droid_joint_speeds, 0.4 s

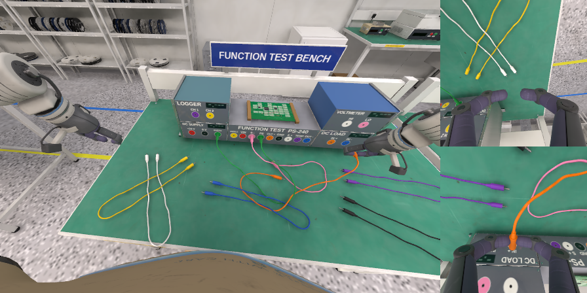R joints 116 63 -123 103 -60 -5 38, 459 -430 962, 38 0 -92, -1 100 0, 7, tips 0 -12 130, 0 11 131. L joints 142 62 -128 128 -74 9 56, 367 372 1043, 29 -3 -96, 10 99 0, 19, tips 0 18 130, 0 -17 130. Torso joints 519. Base. Camera 96 7 1384, 64 6 -77, 10 -99 0

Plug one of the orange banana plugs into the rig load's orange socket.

[-0.47, -0.19, -0.02, -0.43, 0.49, -0.03, -0.26, 1.00, 0.000, 0.018, -0.013, 0.000, -0.025, -0.025, 0.00, 0.00, 0.00, 0.01, 0.00, 0.00, 0.00, 0.85, 0.000, 0.000, 0.000, 0.000, 0.000, 0.000, 0.000, 0.000, 0.000, 0.000]
